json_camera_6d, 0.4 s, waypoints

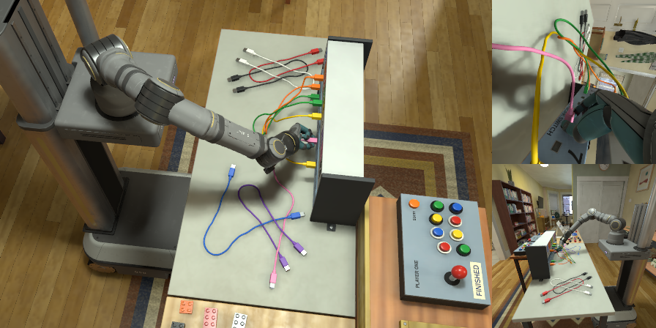R 190 -63 1409, 78 27 57, -8 -86 51, 2, tips 19 33 102, 13 57 106, 6 38 52. Base. Camera 1262, 0 -52 -86
{"arm": {"position": [0.190, -0.063, 1.409], "rotation": [-0.623, 0.442, 0.646, -0.076, -0.856, 0.512], "gripper": 0.002, "thumb": [0.019, 0.033, 0.102], "index": [0.013, 0.057, 0.106], "middle": [0.006, 0.038, 0.052]}, "base": [0.000, 0.000, 0.000]}

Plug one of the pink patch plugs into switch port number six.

{"arm": {"position": [0.183, -0.065, 1.405], "rotation": [-0.625, 0.443, 0.643, -0.081, -0.855, 0.511], "gripper": 0.014, "thumb": [0.015, 0.021, 0.104], "index": [0.013, 0.061, 0.105], "middle": [0.006, 0.037, 0.057]}, "base": [0.000, 0.000, 0.000]}
